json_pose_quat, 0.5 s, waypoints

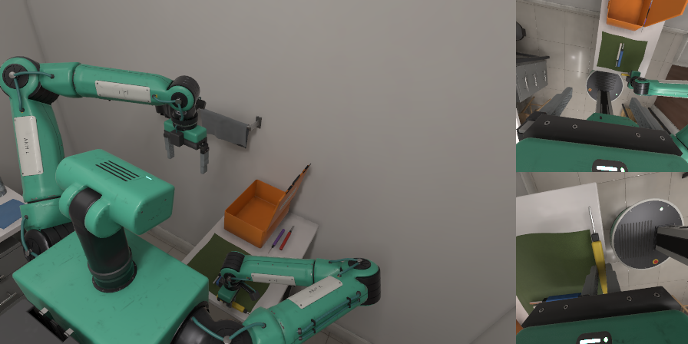R 357 -99 44, 0 1 -100, -100 -5 0, 15. L 408 114 530, 0 0 -100, 0 -100 0, 110. Base. Camera -138 -368 1063, 72 33 -61, 49 -87 10
{"right": {"position": [0.357, -0.099, 0.044], "rotation": [0.004, -0.723, 0.691, 0.001], "gripper": 0.015}, "left": {"position": [0.408, 0.114, 0.530], "rotation": [0.000, 1.000, 0.001, 0.000], "gripper": 0.110}, "base": [0.000, 0.000, 0.000]}

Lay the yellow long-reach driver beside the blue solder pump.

{"right": {"position": [0.390, -0.049, 0.063], "rotation": [0.003, -0.892, 0.452, 0.000], "gripper": 0.009}}
